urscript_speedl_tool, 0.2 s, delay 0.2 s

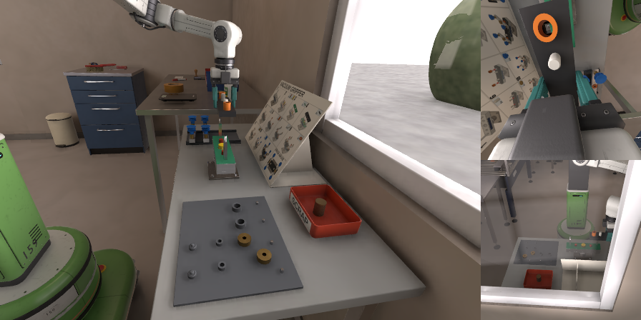R -52 196 834, -1 100 0, -99 -1 -16, 56. Base. Camera 395, 2 45 89, 100 -3 0

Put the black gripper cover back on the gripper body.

speedl(in_tool([0.121, 0.014, 0.003, 0.00, 0.00, 0.00]), a=5)
rq_move(131)
set_base([0.000, 0.000, 0.00])
